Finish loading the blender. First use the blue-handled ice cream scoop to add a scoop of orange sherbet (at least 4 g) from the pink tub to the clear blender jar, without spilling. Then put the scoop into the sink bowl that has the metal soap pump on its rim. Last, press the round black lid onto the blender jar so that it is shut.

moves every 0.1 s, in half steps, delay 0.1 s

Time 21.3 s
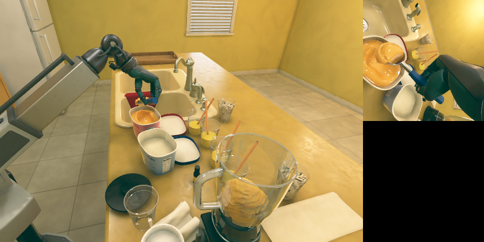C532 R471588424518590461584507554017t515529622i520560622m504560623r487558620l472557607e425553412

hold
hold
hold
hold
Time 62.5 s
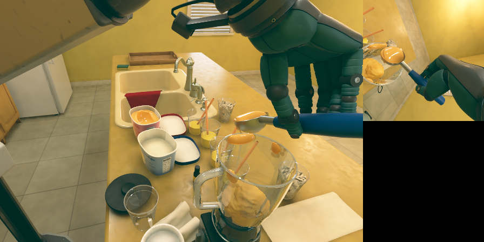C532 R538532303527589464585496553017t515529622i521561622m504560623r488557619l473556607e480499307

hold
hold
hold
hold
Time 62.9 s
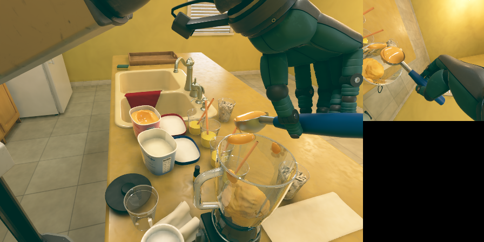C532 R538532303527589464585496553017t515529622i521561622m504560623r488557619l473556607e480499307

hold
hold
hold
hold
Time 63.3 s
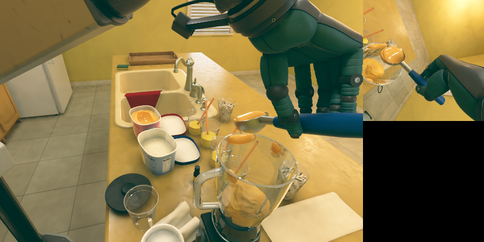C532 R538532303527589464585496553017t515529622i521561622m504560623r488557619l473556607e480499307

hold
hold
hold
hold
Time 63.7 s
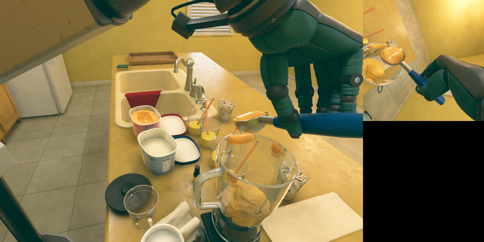C532 R538532303527589464585496553017t515529622i521561622m504560623r488557619l473556607e480499307

hold
hold
hold
hold
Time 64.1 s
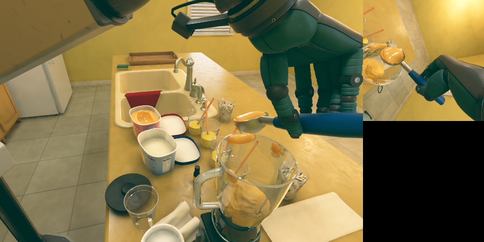C532 R538532303527589464585496553017t515529622i521561622m504560623r488557619l473556607e480499307

hold
hold
hold
hold
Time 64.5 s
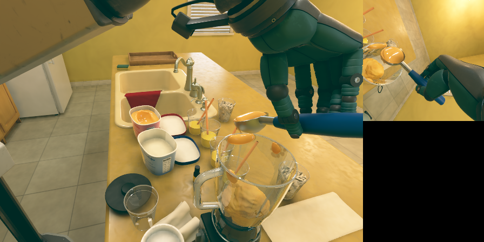C532 R538532303527589464585496553017t515529622i521561622m504560623r488557619l473556607e480499307

hold
hold
hold
hold
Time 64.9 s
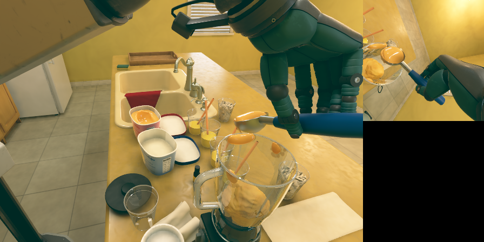C532 R538532303527589464585496553017t515529622i521561622m504560623r488557619l473556607e480499307

hold
hold
hold
hold
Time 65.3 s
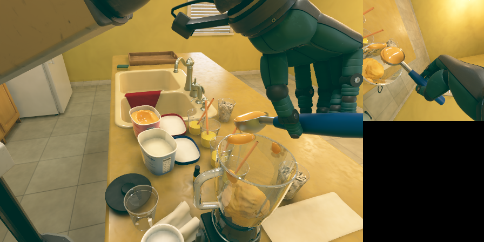C532 R538532303527589464585496553017t515529622i521561622m504560623r488557619l473556607e480499307

hold
hold
hold
hold
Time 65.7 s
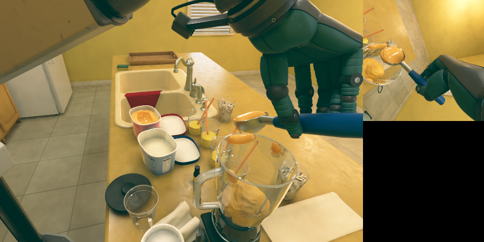C532 R538532303527589464585496553017t515529622i521561622m504560623r488557619l473556607e480499307

hold
hold
hold
hold
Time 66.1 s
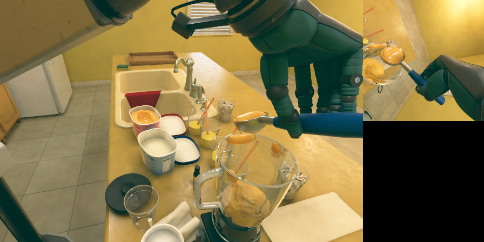C532 R538532303527589464585496553017t515529622i521561622m504560623r488557619l473556607e480499307

hold
hold
hold
hold
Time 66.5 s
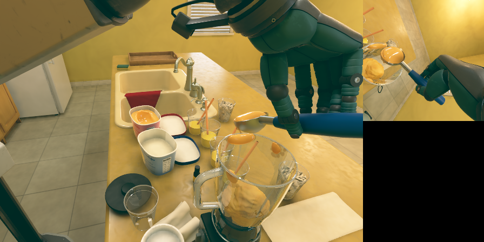C532 R538532303527589464585496553017t515528622i521561622m504560623r488557619l473556607e480499307

hold
hold
hold
hold
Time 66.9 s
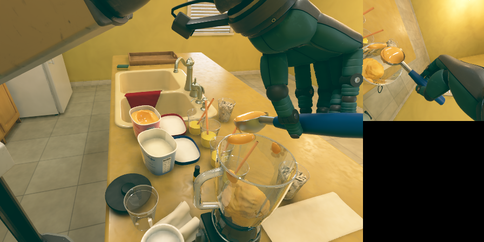C532 R538532303527589464585496553017t515528622i521561622m504560623r488557619l473556607e480499307

hold
hold
hold
Rt498533485i500481494l500501500
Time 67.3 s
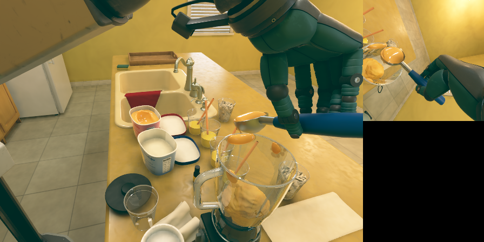C532 R538532303527589464585496553017t515528622i521561622m504560623r488557619l473556607e480499307

hold
hold
Ri498485495m501493497
hold
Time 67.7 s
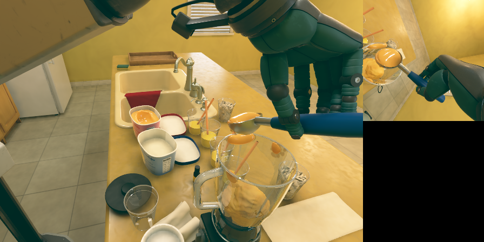C532 R538532303527589464585496553017t513527623i523558622m504559623r488558620l473557607e480499307

Rt501535484l500499500
hold
hold
Rt502535484m500494497
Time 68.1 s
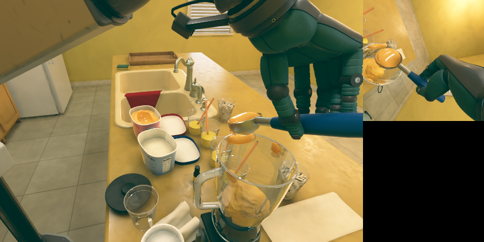C532 R538532303527589464585496553017t513527623i522558622m505559623r488558620l473557607e480499307

hold
hold
Rt503535484m500494498
hold
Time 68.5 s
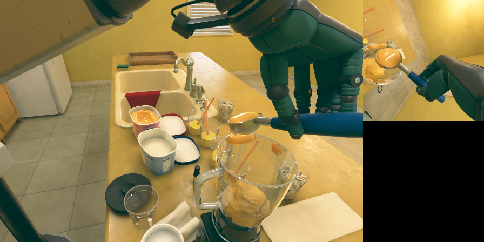C532 R538532303527589464585496553017t513527623i522558622m505559622r488558620l472556607e480499307

hold
hold
hold
Rt504536484
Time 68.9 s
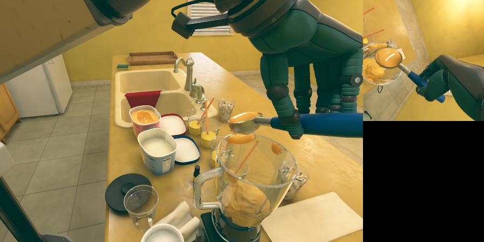C532 R538532303527589464585496553017t513527623i522558622m505559623r488558620l473556607e480499307

hold
hold
hold
hold
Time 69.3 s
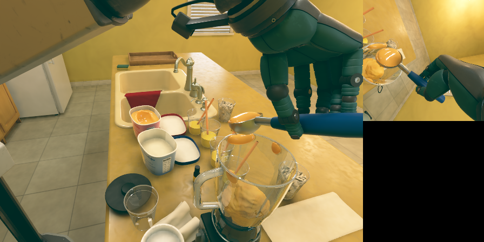C532 R538532303527589464585496553017t514527623i522558622m505559623r488558620l473556607e480499307

hold
hold
Rt505536484i498485495l500501500
hold
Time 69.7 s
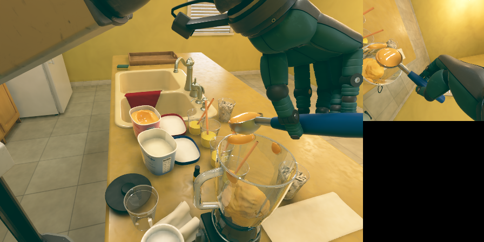C532 R538532303527589464585496553017t514527623i522558622m505559623r488557620l473556607e480499307

hold
R498498498498500500500
R496494502490500497500
R493488508482500493500
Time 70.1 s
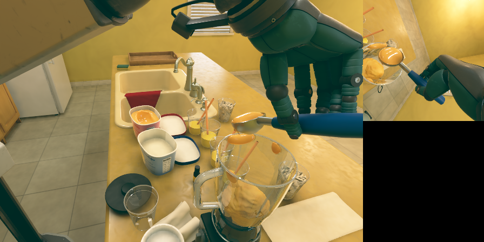C532 R538532303527589463585496553017t516527623i522559622m505559623r488556619l473557607e480499307

R491484515475502488500
R489482519469502488500
R487484519467502488500
R487484521465500486500
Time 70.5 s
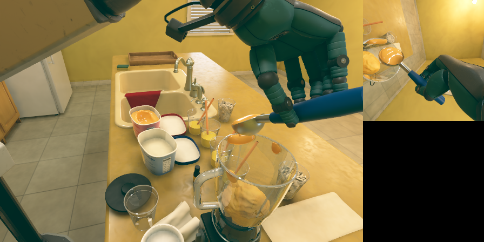C532 R536529306533579448585500553017t516527623i522559622m505559623r488556619l473557607e476499316

R486486523465500486500
R486488525465502486500
R486492527465502486500
R486494527465500486500
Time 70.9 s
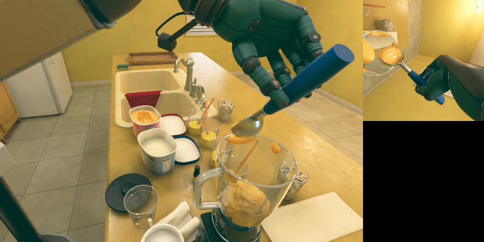C532 R534526310539562431585504552017t516528623i522560622m505559623r488556619l473557607e469503329

R486496525465500488500
R486498527467502488500
R486500529467502486500
R486502527465500486500
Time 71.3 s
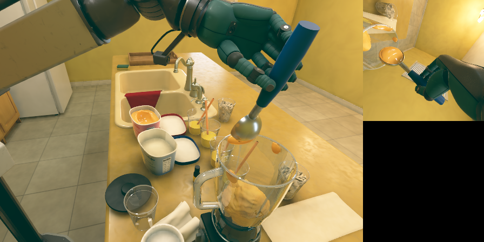C532 R532524315543537418587509549017t516528623i522560622m505559623r488556619l473557607e464511341

R486506529465500488500
R486510529465502488500t503536483r500493497l500499500
R488510529465502488500
R488514527465500490500
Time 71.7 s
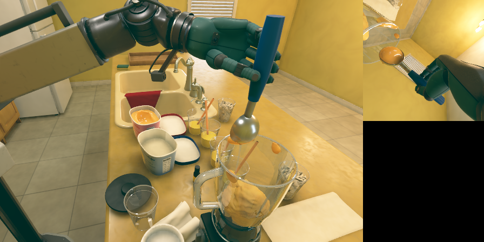C532 R528524323545507411588513545017t516528623i522560622m505559623r488556619l473557607e459522351

R490516525463500489500
R490520525463500491500
R492522526464500492500
R492524526464500492500
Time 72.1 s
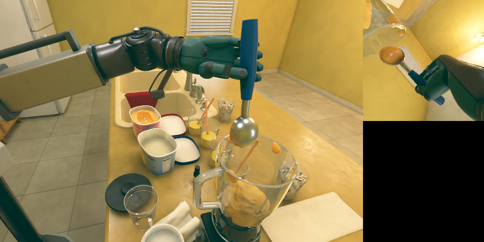C532 R526527329544479413590518541017t516528623i522560622m505559623r487556619l473556607e456535357

R494526526462500493500
R494530524462500495500
R495532520462500497500
R497532518462500497500t502536483i498482494
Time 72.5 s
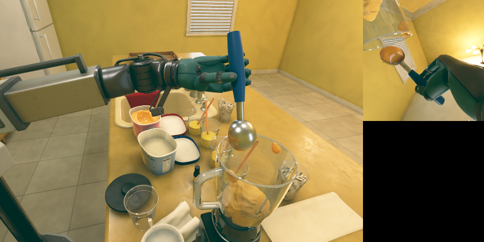C532 R525531336542454422591524535017t516528623i522560622m505559623r487556619l473556607e455549361

R499534518462502497500
R499538516464502500500
R499540514464500502500
R499540512462500501500
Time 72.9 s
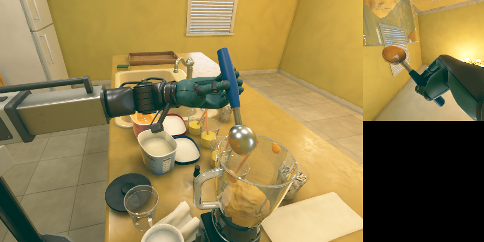C532 R524538341541434437591532527017t516528622i519560622m505559623r487555619l473556607e454562362

R499540510462502501500
R499542508464502504500
R500542506464502504500
R500540504466500502500t501535483r501495498
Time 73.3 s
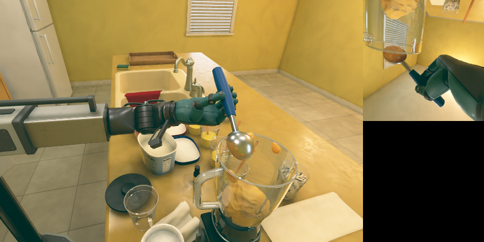C532 R524547345542420457591539516017t516528622i519560622m505559623r487555619l473556607e453574359

R502534502472500502500
R500526500478500500500
R500512498
hold
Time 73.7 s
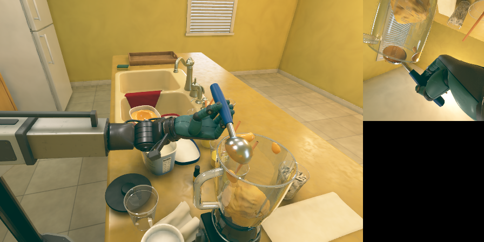C532 R524554347543413476590543506017t516528622i519560622m505559623r487555619l473556607e453583356

hold
Rt500535484
hold
hold
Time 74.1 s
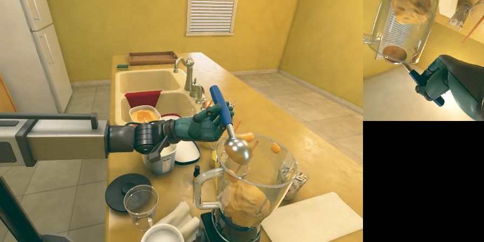C532 R524555347543413477590543506017t516528622i519561622m505559623r487555619l473556607e453584355

hold
hold
hold
hold
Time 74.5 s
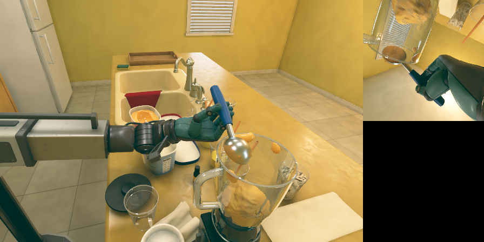C532 R524554347543413477590543506017t515528622i519560622m505560623r487556619l473556607e453584356

hold
hold
hold
hold
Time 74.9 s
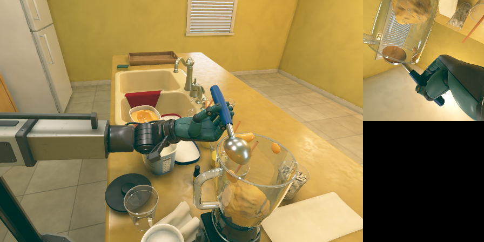C532 R524554347543413477590543506017t515528622i519560622m505560623r487556619l473556607e453584356

hold
hold
hold
hold
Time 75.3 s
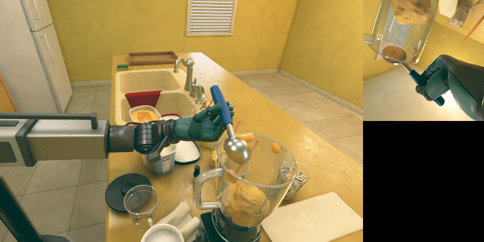C532 R524555347543413477590543506017t515528622i519560622m505560623r487556619l473556607e453584356

hold
hold
Rt500535484m500493497
hold
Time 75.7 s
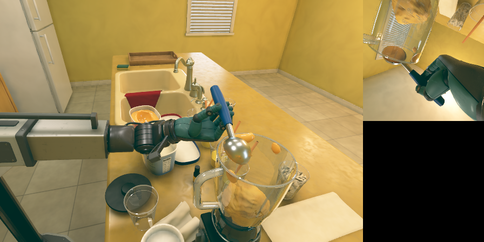C532 R524554347543413477590543506017t515528622i519560622m505560623r487556619l473556607e453584356

hold
hold
hold
hold
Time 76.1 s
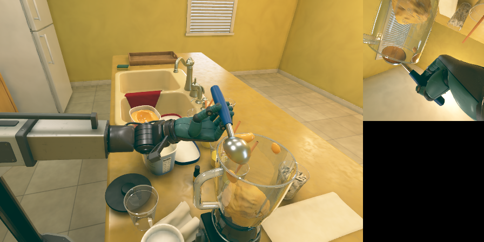C532 R524555347543413477590543506017t515528622i519560622m504560623r487556619l473556607e453584356

hold
hold
hold
hold
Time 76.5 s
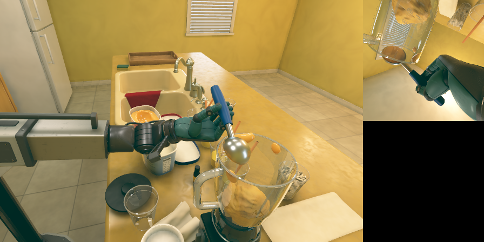C532 R524554347543413477590543506017t515528622i519560622m504560623r487556619l473556607e453584356

hold
hold
hold
hold
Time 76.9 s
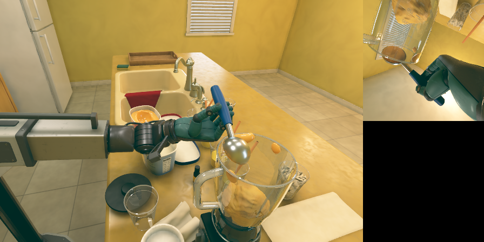C532 R524555347543413477590543506017t515528622i519560622m504560623r487556619l473556607e453584356

hold
hold
hold
hold
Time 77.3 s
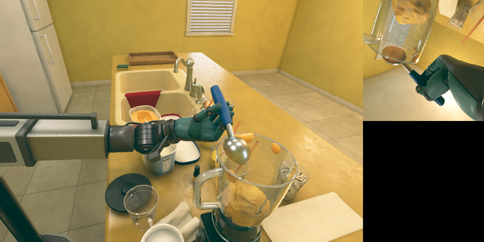C532 R524554347543413477590543506017t515528622i519560622m504560623r487556619l473556607e453584356

hold
hold
hold
hold
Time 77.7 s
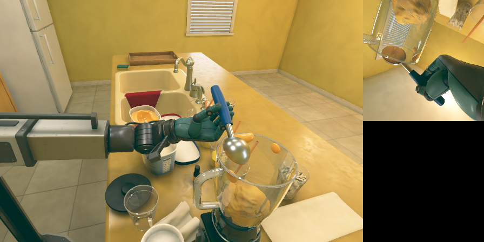C532 R524555347543413477590543506017t515528622i519560622m504560623r487556619l473556607e453584356

hold
hold
Rt499535484m500493497r501495498
hold
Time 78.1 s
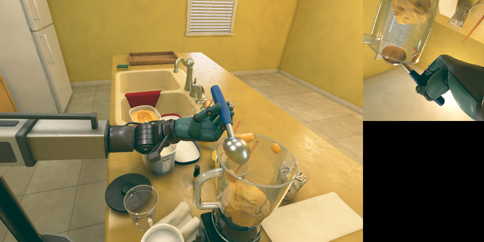C532 R524555347543413477590543506017t515528622i519560622m504560623r487556619l473556607e453584356

hold
hold
hold
hold
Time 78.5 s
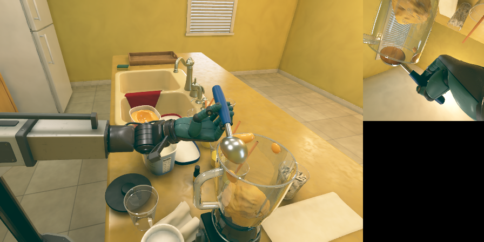C532 R524554347543413477590543506017t513528622i519560622m504560623r487558620l473556607e453584356

hold
Rt502535484i502482494r502493497
hold
hold
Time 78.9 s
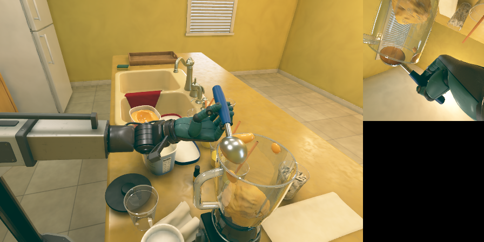C532 R524555347543413477590543506017t513529622i520560622m504560623r487558620l473556607e453584356

Ri498485495
Rt503535483i498487496
hold
Rt503534484i498484495m500491496
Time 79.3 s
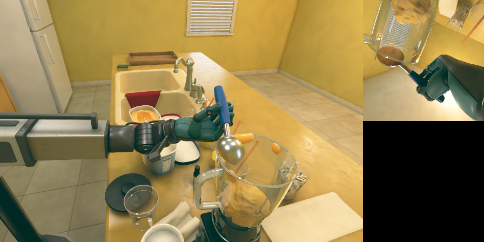C532 R524555347543413477590543506017t513529622i522561622m504561623r488559620l473556607e453584356

hold
hold
Ri499482494
hold
